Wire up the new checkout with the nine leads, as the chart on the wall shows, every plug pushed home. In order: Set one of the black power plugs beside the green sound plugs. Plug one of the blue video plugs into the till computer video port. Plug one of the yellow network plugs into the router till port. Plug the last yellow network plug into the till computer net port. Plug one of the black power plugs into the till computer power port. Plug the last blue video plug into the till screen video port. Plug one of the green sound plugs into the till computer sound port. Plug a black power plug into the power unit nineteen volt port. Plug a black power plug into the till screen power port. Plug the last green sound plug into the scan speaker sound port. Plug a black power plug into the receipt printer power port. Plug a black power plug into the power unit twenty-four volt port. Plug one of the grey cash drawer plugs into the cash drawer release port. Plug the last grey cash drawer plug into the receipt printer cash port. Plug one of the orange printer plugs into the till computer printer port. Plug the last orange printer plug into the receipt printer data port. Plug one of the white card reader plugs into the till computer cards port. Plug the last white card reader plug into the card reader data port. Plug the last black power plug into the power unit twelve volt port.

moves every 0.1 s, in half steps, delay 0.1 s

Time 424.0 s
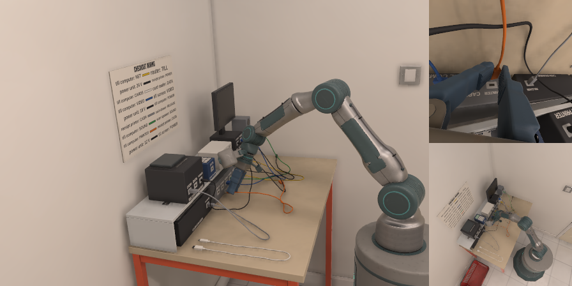C518 R507685635457589485466468412015e601580594

R497496501
R491496504499498502500
R483498506
R478498506499496502500
R480500503
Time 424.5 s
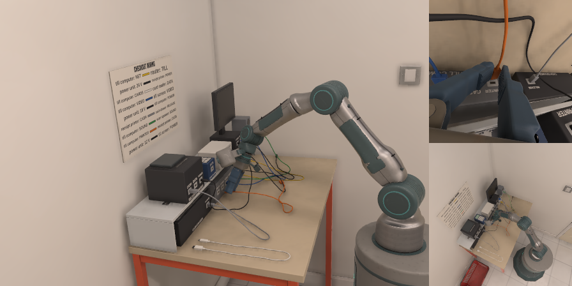C518 R504685636456588483467467411015e598582596

R485500503
R490500501
R493500501
R496500500
R496498500
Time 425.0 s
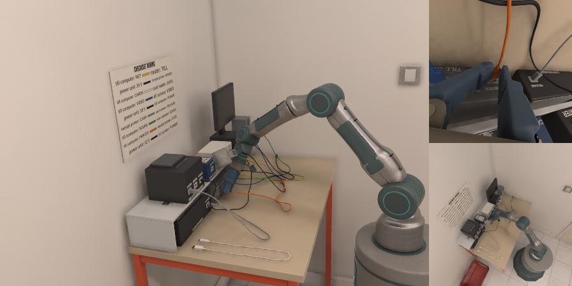C518 R501685637456588483468467411015e596584597

hold
R498496499
R498496499
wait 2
R497496501
R495496502
R491496504
R485496506
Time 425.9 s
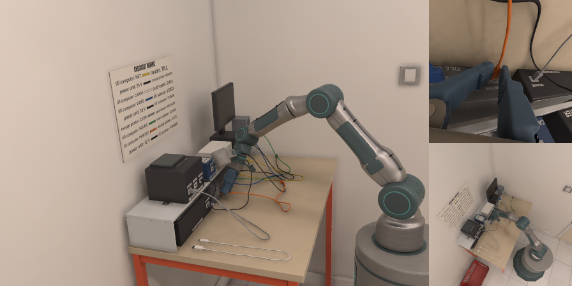C518 R500685637457589483468467411015e595585597

R483496506
R480498507
hold
hold
R487494511504500505500
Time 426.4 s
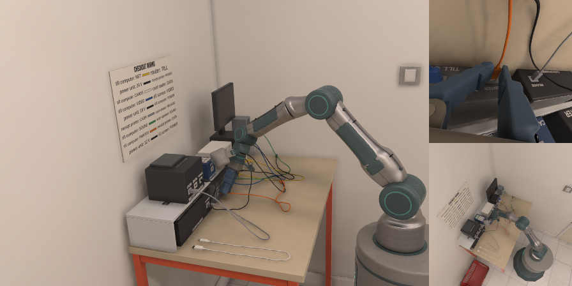C518 R500686637458589482467466412014e594586598

R490494510
R491494509
hold
hold
R490494510504500505500
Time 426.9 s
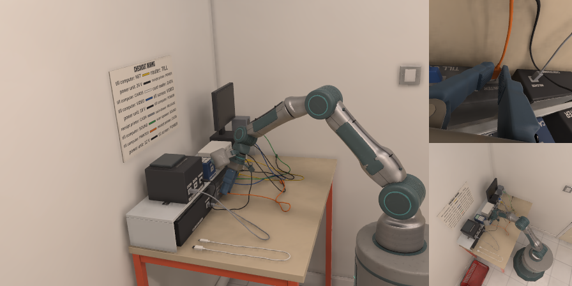C518 R500686637458589482468467411014e594586598

R487494511508500507500
R485496510510500506500
R484496512512502507500
hold
R483494514506500506500
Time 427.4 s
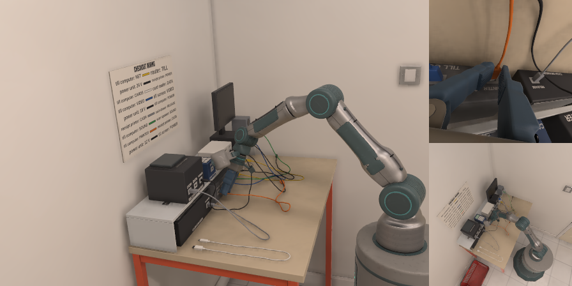C518 R500686637457589486468471410014e595584596

R483494514502500505500
R483492514499500506500
R483492514494500506500
R484492512493500505500
R483492514494500506500
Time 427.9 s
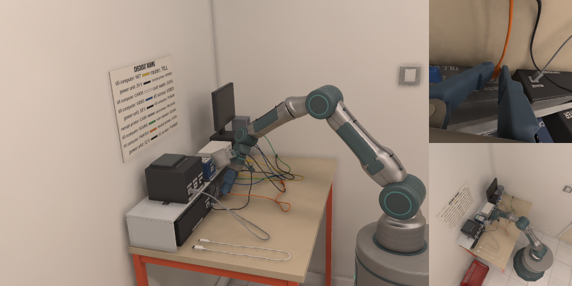C518 R500686637457588480469464412014e594586598

R483492514497502505500
hold
hold
R484496512509500505500
R483496514512500502500
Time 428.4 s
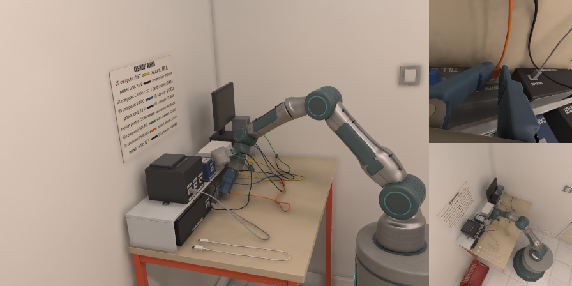C518 R500686637457588480468464412014e594586599

hold
R484494512
R487494511
R491494509
hold
